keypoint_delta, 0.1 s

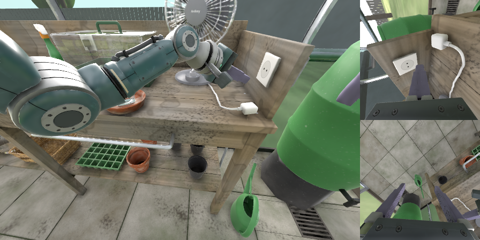R 192 52 72, 0 100 0, -62 0 79, 80. L 193 138 368, 84 43 34, -46 89 2, 0. Camera 242, 0 63 78, 100 0 0

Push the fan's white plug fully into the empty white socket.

R500500500 L517487481446566504503507504
